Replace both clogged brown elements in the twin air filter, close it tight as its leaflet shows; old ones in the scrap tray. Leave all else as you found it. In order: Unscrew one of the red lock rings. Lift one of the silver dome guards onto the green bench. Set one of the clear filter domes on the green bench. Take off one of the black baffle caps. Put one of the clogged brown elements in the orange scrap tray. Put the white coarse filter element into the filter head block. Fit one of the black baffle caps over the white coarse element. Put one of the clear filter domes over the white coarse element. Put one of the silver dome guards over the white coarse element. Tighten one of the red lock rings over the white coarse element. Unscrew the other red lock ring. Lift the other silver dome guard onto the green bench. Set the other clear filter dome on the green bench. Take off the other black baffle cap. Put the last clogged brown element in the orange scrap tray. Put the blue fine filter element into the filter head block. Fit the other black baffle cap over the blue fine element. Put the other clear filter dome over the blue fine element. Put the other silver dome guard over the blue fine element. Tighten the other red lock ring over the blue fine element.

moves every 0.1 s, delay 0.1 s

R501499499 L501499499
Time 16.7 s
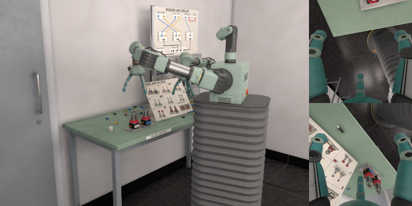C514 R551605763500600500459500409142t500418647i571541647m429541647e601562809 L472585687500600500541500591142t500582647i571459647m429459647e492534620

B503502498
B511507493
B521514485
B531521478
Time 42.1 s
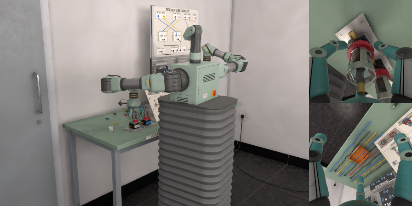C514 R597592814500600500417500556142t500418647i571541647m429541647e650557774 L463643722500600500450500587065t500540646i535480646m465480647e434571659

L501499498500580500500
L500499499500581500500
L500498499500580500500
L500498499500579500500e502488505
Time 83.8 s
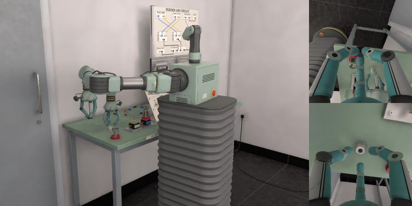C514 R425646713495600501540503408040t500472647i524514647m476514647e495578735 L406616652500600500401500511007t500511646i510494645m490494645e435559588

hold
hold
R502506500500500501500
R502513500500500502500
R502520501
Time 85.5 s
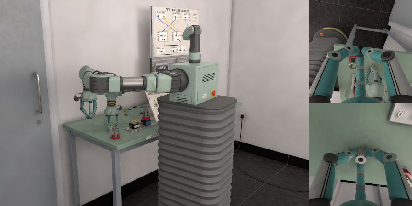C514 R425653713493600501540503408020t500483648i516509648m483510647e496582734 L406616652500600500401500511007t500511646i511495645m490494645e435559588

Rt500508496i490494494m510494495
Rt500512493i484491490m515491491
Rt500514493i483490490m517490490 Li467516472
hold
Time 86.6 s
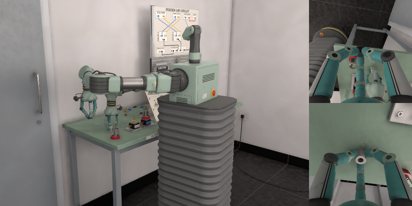C514 R425653713493600501540503408018t500484646i515509646m485509646e496582734 L406616652500600500401500511007t500511646i510493645m490494645e435559588

R506469501
R511460502 Li469519472
R525457506
R540460510
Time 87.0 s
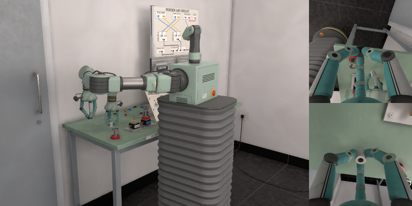C514 R427645713493600501540503408018t500484646i515509646m485509646e496578738 L406616652500600500401500511007t500511646i510494645m490494645e435559588

R552464513499500499500
R558466515499500498500
R561467516e527485551
R561468515e528487546
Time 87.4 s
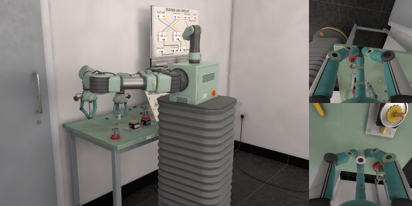C514 R444632718494600500540503408018t500484646i515509646m485509646e505570760 L406616652500600500401500511007t500511646i510494645m490494645e435559588

R558473514500500498500
R553480513
R539494510
R524506506
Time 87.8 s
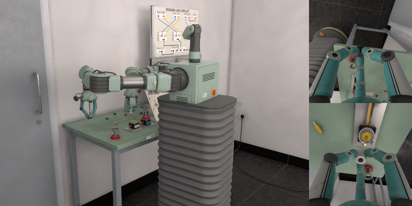C514 R459625721494600500540502408018t500484646i515509646m485509646e512567770 L406616652500600500401500511007t500511646i510494645m490494645e435558588

R511509503
R505507501
R502502500500500499500
R502500500
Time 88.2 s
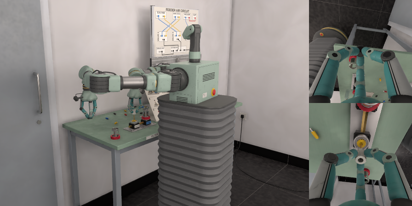C514 R463628722495600500540502408018t500484646i515509646m485509646e515569773 L405616652500600500401500511007t500511646i510494645m490494645e435558588

hold
hold
R502502501
R502507502
R502513502
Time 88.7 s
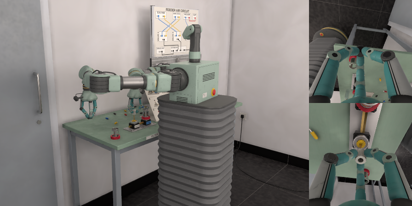C514 R463628722496600500540502408018t500484646i515509646m485509646e515569773 L406616652500600500401500511007t500511646i510494645m490494645e435558588

R502517501
R502519501
R502519500
R502516500
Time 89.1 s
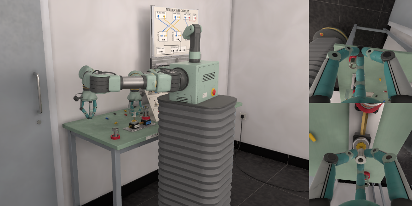C514 R464634723496600500540502408018t500484646i515509646m485509646e515573773 L406616652500600500401500511007t500511646i510494645m490494645e435558588

R501512500
R501507500
hold
R500500500
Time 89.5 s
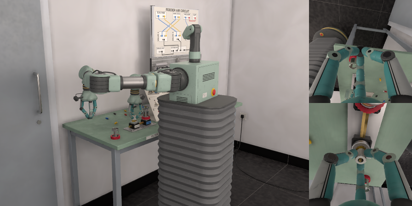C514 R463638723496600500540502408017t500484646i515509646m485509646e515575773 L406616652500600500401500511007t500511646i510494645m490494645e435558588

R501500499
R502500498
R503499499
R504499500
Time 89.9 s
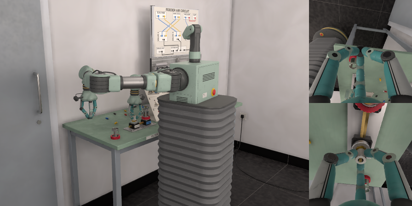C514 R463638723496600500540502408017t500484646i515508646m485509646e515575773 L406616652500600500401500511007t500511646i510494645m490494645e435558588

R504499502
R503499503
R501499503
R500499501
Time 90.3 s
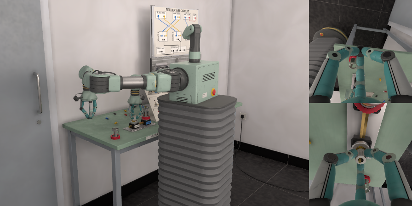C514 R464638723496600500540502408017t500484646i515508646m485509646e516576773 L406616652500600500401500511007t500511646i510494645m490494645e435558588

R499499500
R500501499
R502502499
Ri483492491m515490491
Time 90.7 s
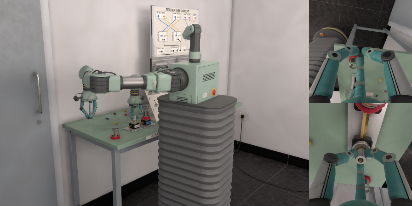C514 R463639723496600500540502408017t500484646i515508646m485509646e515576773 L406616652500600500401500511007t500511646i510494645m490494645e435558588

hold
hold
Rt500509496i488493494m512493494
Rt500503499i496498498m504498498
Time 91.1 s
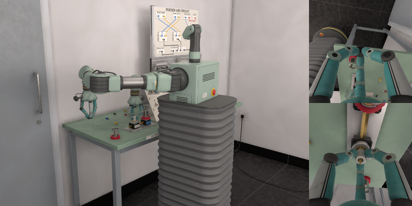C514 R464639723496600500540502408019t500484647i515509647m484509646e515576773 L406616652500600500401500511007t500511646i510494645m490494645e435558588

Rt500499500i501500500m500501500
Rt500498500i502501500m498501500
Rt500497500i503501500m498501500
Rt500496500i503502500m497502500
Rt500494500i504502500m496503500
Rt500496500m498501500
hold
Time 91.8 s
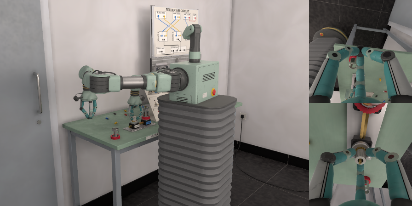C514 R464639723496600500540502408028t500478647i519511647m480511646e515576773 L406616652500600500401500511007t500511646i510494645m490494645e435558588

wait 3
L502498501
L506499505
R501497500t500496500i503502500m497502500 L511500512
R501491500t500489500i509505500m491506500 L521501524
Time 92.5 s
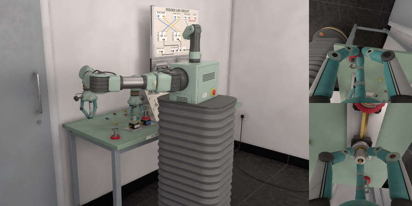C514 R464639723496600500540502408032t500475647i521512647m479512646e515576773 L407616653500600500401500511007t500511646i510494645m490494645e435559588

R501481500i509505500 L529502535
R502464500 L540503548
R504450501 L548504557
R512442506 L554505564
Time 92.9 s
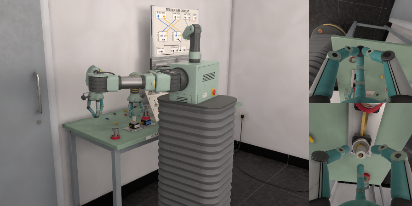C514 R463633723496600500540502408052t500466647i529517647m471517647e515573773 L415618664500600500401500511007t500511646i510494645m490494645e433559594

R524444511 L556505567
R541458520500500499500 L557506568
R555476527 L558506568
R565489532500500498500 L558506569
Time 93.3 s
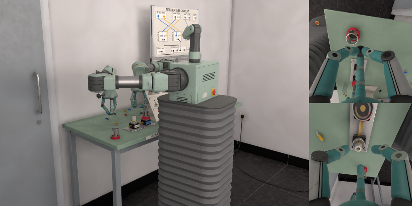C514 R471617727496600500540502408053t500465647i530517647m470517647e519561778 L432620685500600500401500511007t500511646i510494645m490494645e428562612

R568496534500500498500 L558506569
R569497534 L557505568i468517471m530517474
R569499533500500497500 L556506565
R567506532 L549510557
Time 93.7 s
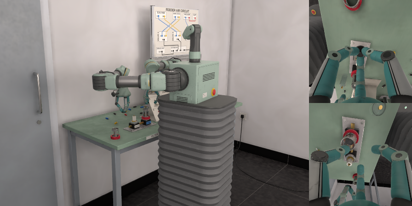C514 R495615739497600500540501408053t500465647i530517647m470517647e540560793 L453622709500600499401500511007t500511646i510494645m490494645e429565644

R562517529 L540514546
R547533522500500498500 L527518530
R531545513 L515519516
R515545505 L506514505
